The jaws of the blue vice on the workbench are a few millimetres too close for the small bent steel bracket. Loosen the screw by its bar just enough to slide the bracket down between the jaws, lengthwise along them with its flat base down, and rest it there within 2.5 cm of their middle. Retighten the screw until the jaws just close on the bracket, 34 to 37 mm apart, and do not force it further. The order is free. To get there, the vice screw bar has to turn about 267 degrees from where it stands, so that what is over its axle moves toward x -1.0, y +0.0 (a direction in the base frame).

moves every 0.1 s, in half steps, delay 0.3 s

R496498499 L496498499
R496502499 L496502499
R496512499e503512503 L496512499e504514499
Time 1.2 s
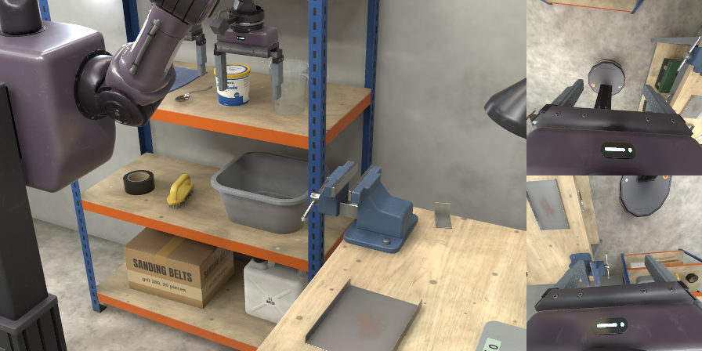C527 R489615569500600500411500546110e471546494 L446624635500600500589500454110e371552635

R496524499e501526504 L496526499e503528499
R498534499e501536504 L496536499e503540499
R498544499e503542503 L496544499e504544501
R496550499e508544503 L496550499e503548503
R496544499e506542502 L496546499e504544501
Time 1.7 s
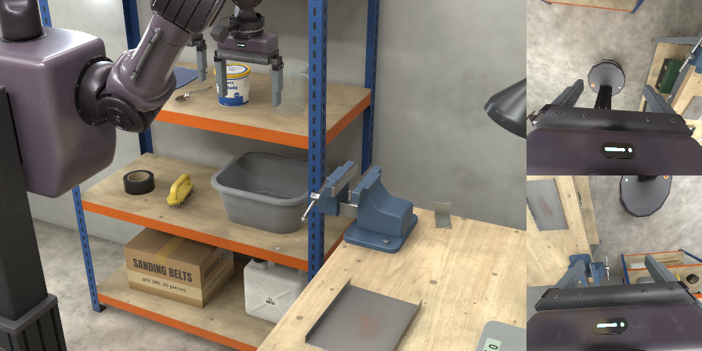C527 R489620569500600500411500546110e471551494 L446630635500600500589500454110e371558635

R496538499e503538503 L496538499e503540499
R496536499e503538503 L496536499e503540499
R496538499e503538503 L496538499e503542499
R496538499e503538503 L496540499e503542499
R496536499e501536504 L498536499e503540497
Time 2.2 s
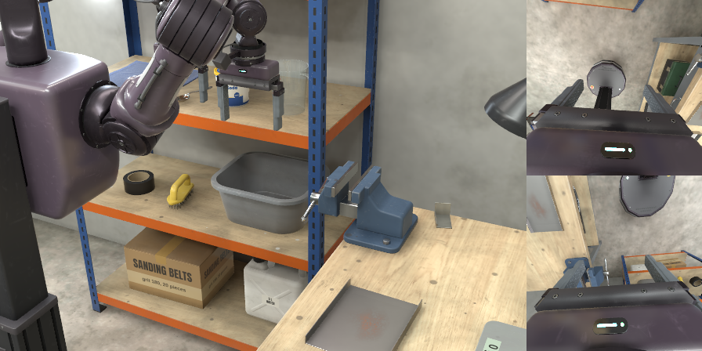C527 R489633569500600500411500546110e472563494 L446642635500600500589500454110e371570636

R496536499e501536504 L498534499e503540497
R496538499e501538503 L496538499e503540499
R496538499e503538503 L496540499e502542501
R496536499e503538503 L496538499e503540499
R498534499e501536504 L496534499e503538497
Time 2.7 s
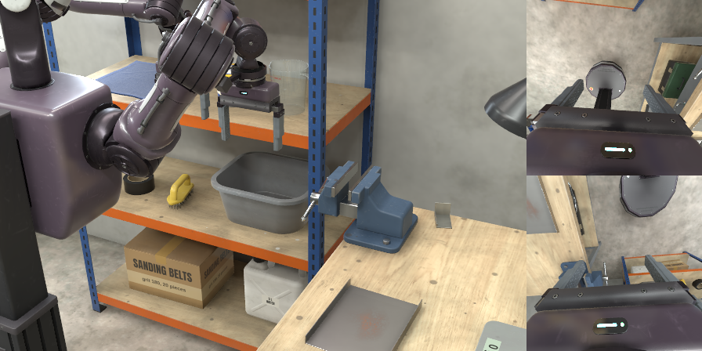C527 R489644569500600500411500546110e472574494 L446653635500600500589500454110e371581636

R498534499e499536504 L496534499e503538497
R496528499e496534505 L496528499e504536495
R496516499e496524505 L496518499e502526494
Re499508504
R496500499
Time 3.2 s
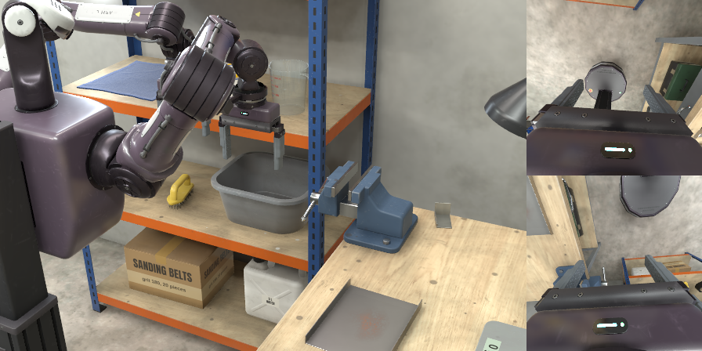C527 R489654569500600500411500546110e472585494 L446663635500600500589500454110e371591636

hold
hold
L498500499
R506502502501496498460 L503502497501502496460
R530512506499484496460 L522512486506510487460
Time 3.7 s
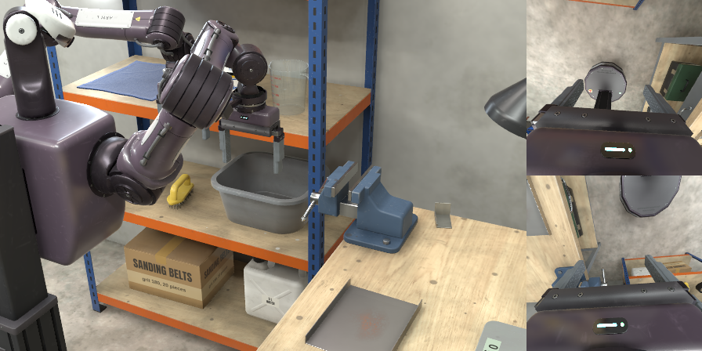C527 R489655569500600500411500546110e471586494 L446664635500600500589500454110e371592635

R553520512500474494460 L538518475510516478460e500536532
R568524517501468492500 L546520471512518472460e503558546
R573524521501466490500 L548520472512518472460e508560539
R574520519501464490460 L548518470512520472460e509550529
R573516516499464489460 L547516467512520472460e506536519
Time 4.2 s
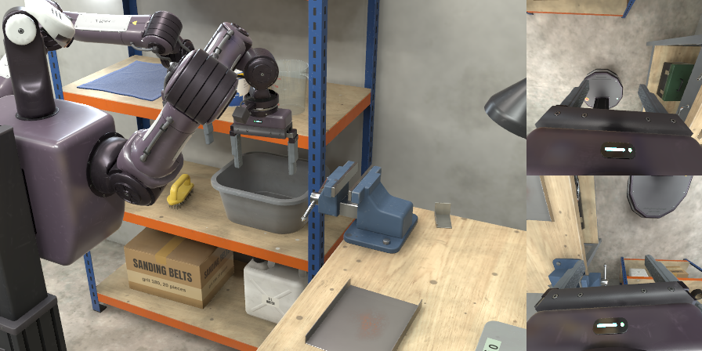C527 R500659571503600500405503530099e474585499 L454668630514599506583491445076e371599641

R573514516499464489460e525500532 L547518467512518472460
R575512517501464490469e535514527 L546518469512518472468
R576508518501466490500e533510526 L546518469510520472500
R576506520501466490500e526506530 L547518467510520472500
R573502521501464490500e531514527 L544518469512520472500e511534510
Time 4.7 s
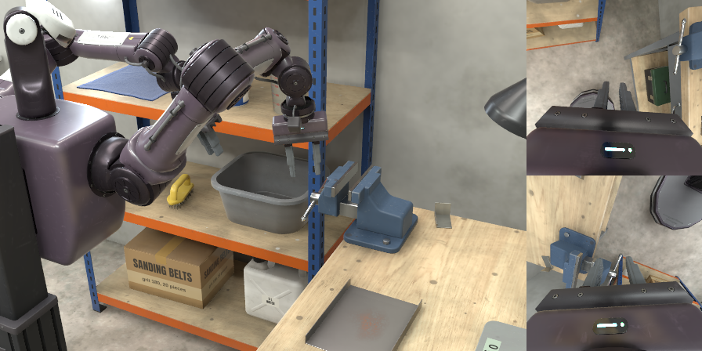C527 R521664577511599503401512496027e480585506 L468673622541591511567479429004e373608646

R574500519501464490500e531514527 L544516469512520472500e515550511
R576500518501466490500e524508534 L545516467512518472500
R576500518499466489500e529514533 L545516467512518472500
R575500517499464489500e531518534 L543514466512520472500
R574500519501464490500 L543514466512520472500
